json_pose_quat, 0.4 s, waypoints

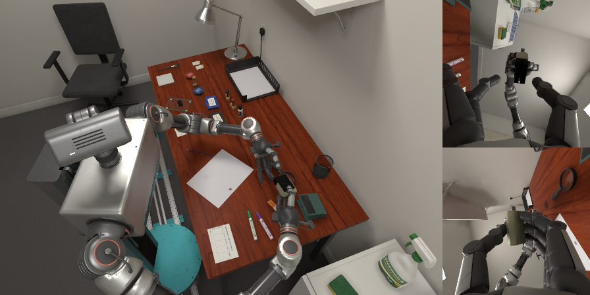R 625 49 251, 9 99 -11, -16 -10 -98, 25, tips 0 -23 144, 23 15 146, 0 20 146, -23 19 146. L 583 148 251, 40 -91 -13, 21 -5 98, 56, tips 0 38 145, 23 -103 129, 0 -36 147, -23 -103 129. Base. Camera 444 -467 1203, -7 61 -79, 100 4 -5
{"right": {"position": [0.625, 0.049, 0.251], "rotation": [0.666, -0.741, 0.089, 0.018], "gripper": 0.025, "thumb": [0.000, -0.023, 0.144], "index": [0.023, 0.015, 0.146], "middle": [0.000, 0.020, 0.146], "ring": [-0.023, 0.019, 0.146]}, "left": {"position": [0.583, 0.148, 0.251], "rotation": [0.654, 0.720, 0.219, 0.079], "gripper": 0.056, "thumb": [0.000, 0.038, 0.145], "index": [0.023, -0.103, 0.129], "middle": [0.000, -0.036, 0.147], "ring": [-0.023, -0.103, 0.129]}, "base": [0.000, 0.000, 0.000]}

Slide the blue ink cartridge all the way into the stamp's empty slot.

{"right": {"position": [0.625, 0.050, 0.251], "rotation": [0.666, -0.741, 0.089, 0.019], "gripper": 0.010, "thumb": [0.000, 0.003, 0.134], "index": [0.023, 0.002, 0.140], "middle": [0.000, 0.005, 0.141], "ring": [-0.023, 0.004, 0.141]}, "left": {"position": [0.581, 0.154, 0.251], "rotation": [0.655, 0.719, 0.217, 0.078], "gripper": 0.055, "index": [0.023, -0.102, 0.130], "middle": [0.000, -0.035, 0.147], "ring": [-0.023, -0.102, 0.129]}}
